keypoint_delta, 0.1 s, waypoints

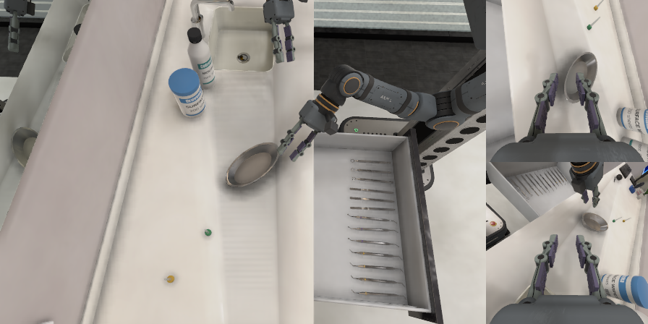R 92 663 594, 15 58 -80, -73 -49 -48, 34. L 96 732 320, -57 62 -55, -81 -54 22, 34. Camera 1653, -4 93 37, 100 5 0

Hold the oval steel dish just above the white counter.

R495493485508505508513504502 L501509505497493497497492493
